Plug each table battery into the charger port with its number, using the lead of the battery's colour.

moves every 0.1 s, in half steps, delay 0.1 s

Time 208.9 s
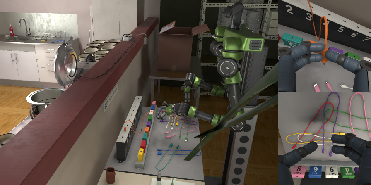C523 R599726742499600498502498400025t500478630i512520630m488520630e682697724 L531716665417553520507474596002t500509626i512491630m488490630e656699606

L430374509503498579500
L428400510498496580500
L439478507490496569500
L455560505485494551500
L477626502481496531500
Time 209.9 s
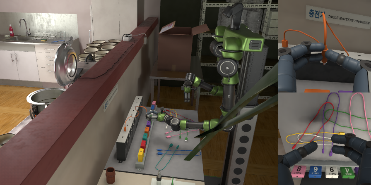C523 R599726742499600498502498400025t500478630i512520630m488520630e682697724 L514724667402491517518497598002t500509626i512491630m488490630e641702612

L506574498
hold
hold
hold
hold
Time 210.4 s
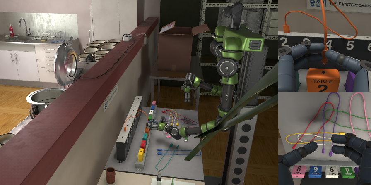C523 R599726743499600498502498400025t500478630i512520630m488520630e682697724 L515737667402488515515504599002t500509626i512491630m488490630e638702613

hold
hold
L506514498500498503500
L510526497499498506500
L509528499497500507500
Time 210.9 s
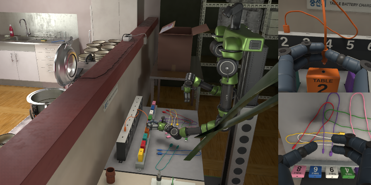C523 R599726743499600498502498400025t500478630i512520630m488520630e682697724 L515737667402488515514504599002t500509626i512491630m488490630e638702613

L502522499
L497514500
L496512501500500500500
L498510501
L500512500
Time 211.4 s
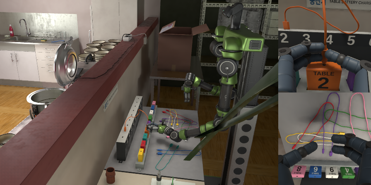C523 R599726743499600498502498400025t500478630i512520630m488520630e682697724 L515741667402485515514505599002t500509626i512491630m488490630e635702614

L502512499
hold
hold
hold
hold
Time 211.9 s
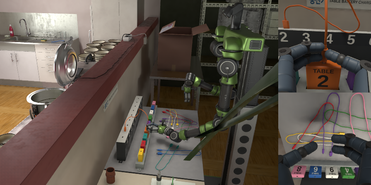C523 R599726743499600498502498400025t500478630i512520630m488520630e682697724 L515742667402485515514505599002t500509626i512491630m488490631e634702615

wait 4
L502510499
L502514499
L500520500
L500524500
L500528500
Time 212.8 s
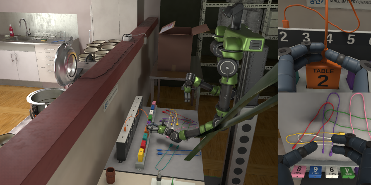C523 R599726742499600498502498400025t500478630i512520630m488520630e682697724 L515743667402485515514505599002t500509626i512491630m488490631e633702615

L500530500499500496500
hold
L502522499
L503514498
L503506498
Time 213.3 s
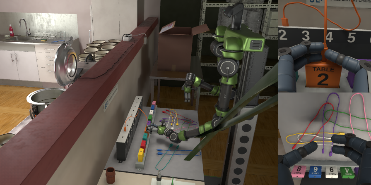C523 R599726742499600498502498400025t500478630i512520630m488520630e682697724 L515744667402485515515505599002t500509626i512490631m488489631e632702616

L503504498
L503502498
hold
hold
hold
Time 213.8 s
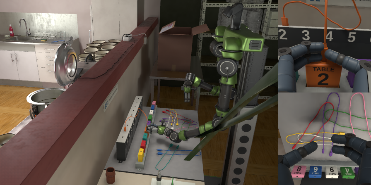C523 R599726743499600498502498400025t500478630i512520630m488520630e682697724 L515744667402486515515505599002t500509626i512491631m488490631e633703615

L502500499t500493496i500508495m500509495
L503500500499500498500t500498499i500503499m500503499
L516496498499500491500t500501500i500499500m500499500
L535490497498500480500t500502500i500497500m500498500
L557484494497500468500t500504500i500496500m500497500
L573476489494500460500t500509501i500491500m500492500
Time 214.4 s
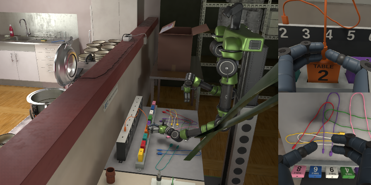C523 R599726743499600498502498400025t500478630i512520630m488520630e682697724 L519743667401496516515505599006t500511626i512488631m488488631e641702612

L581474486493500456500t500509502i500491500m500492500
L581472486492500454500t500507503
L576474485495498455500t500504502
L568476485494498457500
L549484489496498471500m500499500
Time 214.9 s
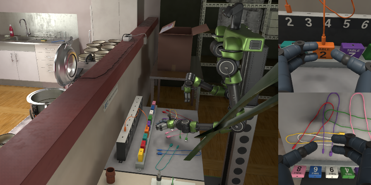C523 R599726742499600498502498400025t500478630i512520630m488520630e682697724 L533739664404525515517505598023t500520629i512480631m488480631e656698604

L527492493
Lt500501501
L502502499500500497500
Lt500501500
hold
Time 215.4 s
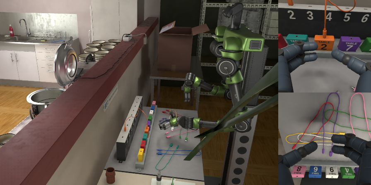C523 R599726742499600498502498400025t500478630i512520630m488520630e682697724 L538738663407534514517505598025t500521630i512480631m488480631e662696601

hold
R492510489500488500500 L496492474480512500500
R482522478499476498500 L489486444459524498500
R471536467497462500500 L481480405432538495500
R464544460497454500500 L478480378416544489500
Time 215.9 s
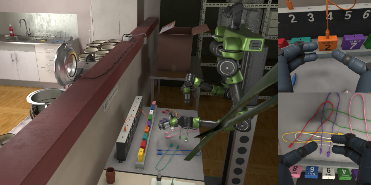C523 R597728741500600497509497400025t500478630i512520630m488520630e682697725 L537737659408536517525517595025t500522629i512480631m488480631e663696603

R461546456497452500500 L480476356410546488500
R461546456497452500500 L488474346412544487500
R464542457497454500500 L500472342419540490500
R466540460498458501500 L513470343424536493500
R469538461498458501500 L522468346429534497500
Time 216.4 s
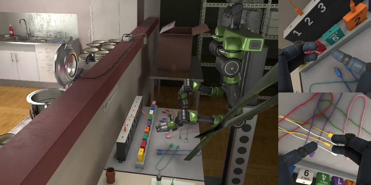C523 R589738731502600496544496410025t500478630i512520630m488520630e679697729 L535732627418554518554565554025t500522629i512480631m488480631e656699619

R469536461498460501500 L532468349432534497500
R469536461498460501500 L534464352436536497500
R469536461498460501500 L537464353437538494500
R470538462498460501500 L535462354438538493500
R473538463498462501500 L535460354440538492500
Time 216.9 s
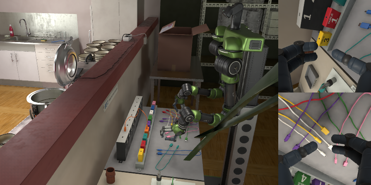C523 R583745724503600496565495425025t500478630i512520630m488520630e677698730 L541726599422562512563577510025t500522629i512480631m488480631e650700623

R473536463498464501500 L535458354441536490500
R474534464500464503500 L535456354443536486500
R474534464500464503500 L534454355446536483500
R474534464500464503500 L535452357448536479500
R473532463500464503500 L535452357449534477500
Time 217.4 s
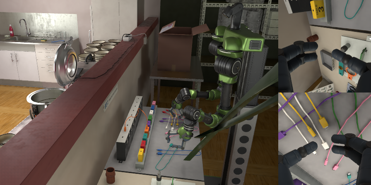C523 R577753716503600497584496446025t500478630i512520630m488520630e673699731 L549717566432573505566564460025t500522629i512480631m488480631e636702619

R473532463500464503500 L537452356452534475500
R476532463500464503500 L537452356455534471500
R478534466501466502500 L537450356456536470500
R479536468501466502500 L536446358457536467500
R482538471501468502500 L536446361459536468500
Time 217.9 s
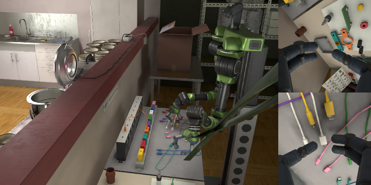C523 R572760709503600498594497467025t500478630i512520630m488520630e669700731 L556708539445583496562538432025t500522629i512480631m488480631e625702609

R488536479501470502500 L532450376465530468500
R492532486501476502500 L526458395470526472500
R495522494501484502500 L517472431479516481500
L510482466
hold
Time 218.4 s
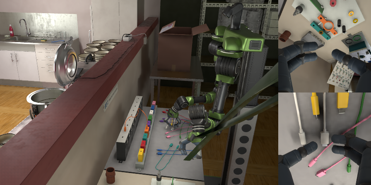C523 R569766705503600500599497484025t500478630i512520630m488520630e666701731 L562700517460591487553511416025t500522629i512480631m488480631e616699595

hold
hold
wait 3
R504498502 L502498503
hold
hold
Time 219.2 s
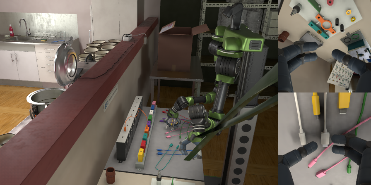C523 R569766705502600500599498484025t500478630i512520630m488520630e666701731 L562700516461591486552509415025t500522629i512480631m488480631e616699595

hold
R506510505500506500500
R509522509499512498500
R509530509
R506530505
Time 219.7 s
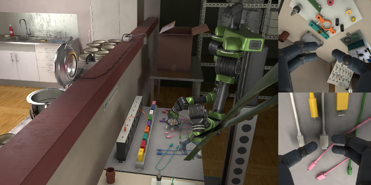C523 R570769706503600499598497480025t500478630i512520630m488520630e666701731 L562700516461591486552509415025t500522629i512480631m488480631e616699595

R504528502
R501522502
R501516502
hold
hold
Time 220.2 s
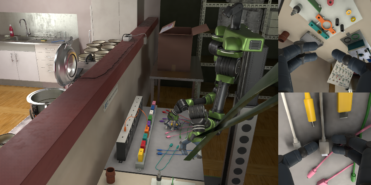C523 R570773706503600499598497479024t500479629i512520630m488521630e666701730 L562700516461591486552509415025t500522629i512480631m488480631e616699595

hold
hold
hold
R503504500
Rt500503501i500496500m500496500
R503502500t500504501i500495500m500495500
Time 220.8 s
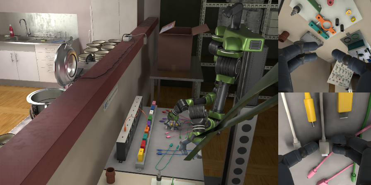C523 R570773706503600499598497479024t500479629i512520631m488521630e666701730 L562700516461591486552509415025t500522629i512480631m488480631e616699595

Ri500495500
Rt500504500i500495500m500496500
Rt500504500i500495500m500496500
Rt500499501i500501500m500496501
Rt500503499i500497499m500498500
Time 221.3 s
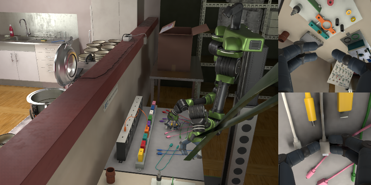C523 R570773706503600499598497479015t500484629i512515631m488516631e666701730 L562700516461591486552509415025t500522629i512480631m488480631e616699595

R504504502t500510495i500492496m500493497
Rt500516490i500487493m500489494
Rt500516489i500486493m500488494
Rm500488494
hold
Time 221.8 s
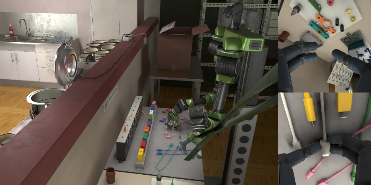C523 R570773706503600499598497479011t500487627i512515631m488515630e666701730 L562700516461591486552509415025t500522629i512480631m488480631e616699595

Ri500486492
Rt500513492
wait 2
R504472505496502501500
R504440509490504500500
R504398519478508501500
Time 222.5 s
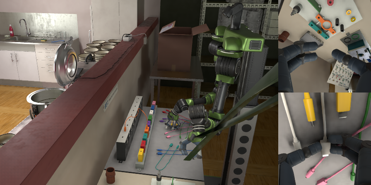C523 R570771706503600498598497479011t500487627i512515631m488515630e666701730 L562700516461591486552509415025t500522629i512480631m488480631e616699595

R505370531467512502500 L504498502
R509356543460514502500
R511352553458514503500
R515352558458514503500
R514354561459514505500
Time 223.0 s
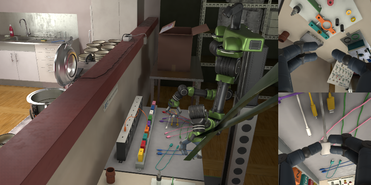C523 R571745713501597474596492472011t500487627i512515631m488515630e673699726 L562700517461591486552509415025t500522629i512480631m488480631e616699595

R517356564457512506500
R518358566457508509500
R521360571458504510500
R524362574459502515500
R526364577464498518500
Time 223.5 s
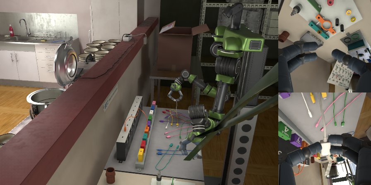C523 R574712727491583444594488468011t500487627i512515631m488515630e665701716 L562700516461591486552509415025t500522629i512480631m488480631e616699595

R530366579466496522500
R534368579471492525500
R539368578475490528500
R541366574479486530500
R541364567483484532500
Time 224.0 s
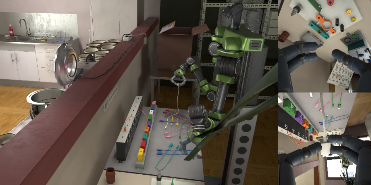C523 R580687741481569430596499473011t500487627i512515631m488515630e652702722 L562700517461591486552509415025t500522629i512480631m488480631e616699595

R538358556486480532500
R536354543489478533500
R533350528491474529500
R531348512493470525500
R525346494497464520500
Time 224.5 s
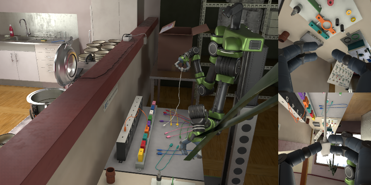C523 R587658750478558422597519486011t500487627i512515631m488515630e639700744 L562700517461591486552509415025t500522629i512480631m488480631e616699595

R521346478502462516500
R511350457507458510500
R502356437512456506500
R490366418516454506500
R481378405517454507500
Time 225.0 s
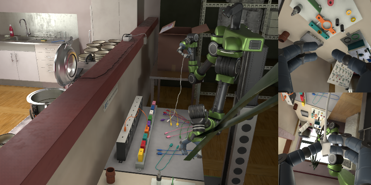C523 R590627744495561421595527515011t500487627i512515631m488515630e622685773 L562700517461591485552509415025t500522629i512480631m488480631e616699595

R476400404513460508500
R478424415507466507500
R485464442502478506500
R496498471
R501524492
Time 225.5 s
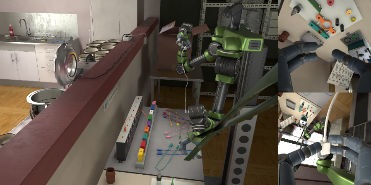C523 R585612727512567427587529541011t500487627i512515631m488515630e594665776 L562700516461591486552509415025t500522629i512480631m488480631e616699595

R506532501
R504534502
R501532502
R500530500
R502528499
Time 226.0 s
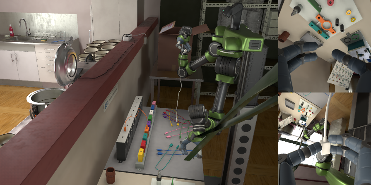C523 R586618727511567426587530540011t500487627i512515631m488515630e598671773 L562700517461591486552509415025t500522629i512480631m488480631e616699595

R503526500
R504522502
R504516502
hold
hold
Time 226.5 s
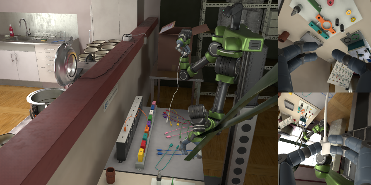C523 R586623727511567426587530540011t500487627i512515631m488515630e601676769 L562700517461591486552509415025t500522629i512480631m488480631e616699595

hold
hold
hold
hold
hold
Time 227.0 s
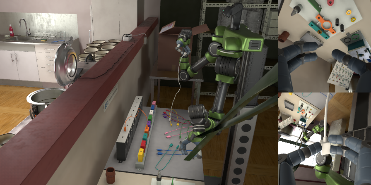C523 R586623727511567426587530540011t500487627i512515631m488515630e601676769 L562700517461591486552509415025t500522629i512480631m488480631e616699595

hold
hold
hold
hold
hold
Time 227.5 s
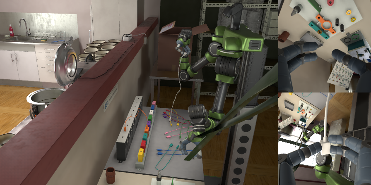C523 R586623727511567426587530540011t500487627i512515631m488515630e601676769 L562700517461591486552509415025t500522629i512480631m488480631e616699595

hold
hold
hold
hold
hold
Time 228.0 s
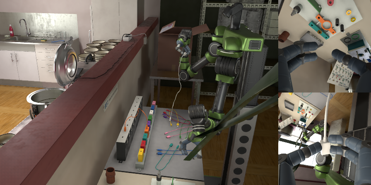C523 R586623727511567426587530540011t500487627i512515631m488515630e601676769 L562700517461591486552509415025t500522629i512480631m488480631e616699595

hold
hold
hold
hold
R489512505488506487500
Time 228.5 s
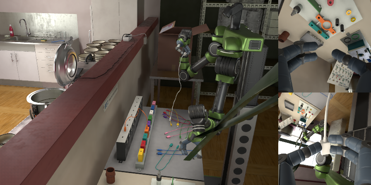C523 R586623727511567426587530540011t500487627i512515631m488515630e601676769 L562700517461591486552509415025t500522629i512480631m488480631e616699595

R472526513472514471500
R452546522455522451500
R439558529441528439500
R430568533435530431500
R426574534431530429500
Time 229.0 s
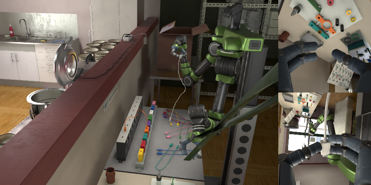C523 R576630731517536408597509521011t500487626i512515631m488515630e613688759 L562700517461591486552509415025t500522629i512480631m488480631e616699595

R423576533430530427500
R421578534430528427500
R421578537430528427500
R420580540430526427500
R419582541429526428500
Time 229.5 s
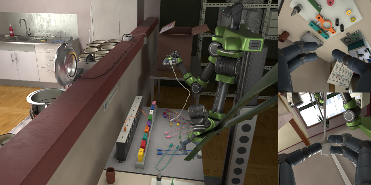C523 R561643737505486401595469509011t500487626i512515631m488515630e625696748 L562700517461591486552509415025t500522629i512480631m488480631e616699595

R417582542429524428500
R416584544426524428500
R417586545426522428500
R417590545424522429500
R418590547425520430500
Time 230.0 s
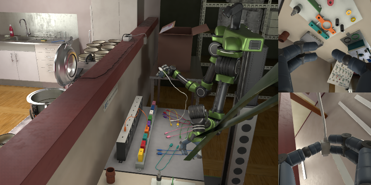C523 R541661747467442426568431525011t500487626i512515631m488515630e634700738 L562700517461591486552509415025t500522629i512480631m488480631e616699595

R416592548424520432500
R416596548422520433500
R415600549421520434500
R416602551421520434500
R417604552419520435500
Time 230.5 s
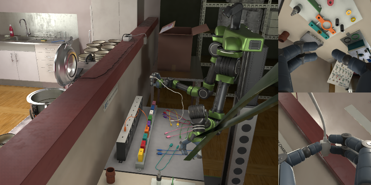C523 R522681758430436469538429559011t500487626i512515631m488515630e637701734 L562700517461591486552509415025t500522629i512480631m488480631e616699595

R417608552417522436500
R417612552416522437500
R419614551414524439500
R425618547414524441500
R435618539415524443500
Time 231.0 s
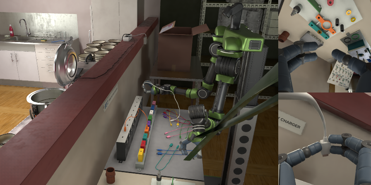C523 R504705770406468512525460588011t500487626i512515631m488515630e633701735 L562700517461591486552509415025t500522629i512480631m488480631e616699595

R452610529422522450500
R466592522436518460500
R484562512457512474500
hold
hold
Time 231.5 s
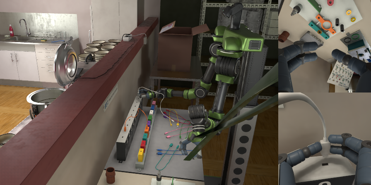C523 R496723775404501529529493595011t500487626i512515631m488515630e629700736 L562700517461591486552509415025t500522629i512480631m488480631e616699595

hold
hold
hold
R506510501501498502500
R508522501502496503500
R508526501
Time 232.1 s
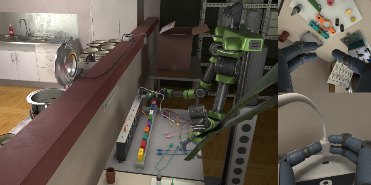C523 R497724775404502529529493595011t500487626i512515631m488515630e629700736 L562700517461591486552509415025t500522629i512480631m488480631e616699595

R504522502
R501514502
R498512501
R500510500
R502510499
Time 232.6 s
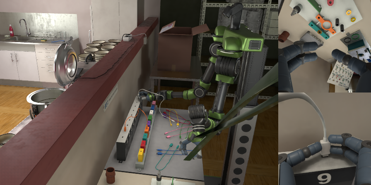C523 R497728775404500528528492596011t500487626i512515631m488515630e627699737 L562700517461591486552509415025t500522629i512480631m488480631e616699595

R503510500
hold
hold
hold
R503510500i500485492m500487493
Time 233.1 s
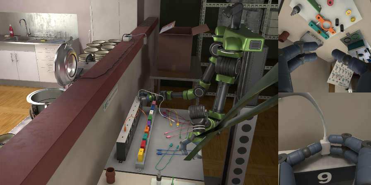C523 R497729775404500528528492596011t500487626i512515631m488515630e627699737 L562700516461591486552509415025t500522629i512480631m488480631e616699595

R501514502
R501520502
R503524500
R504528502
R504532502499500498500t500514491
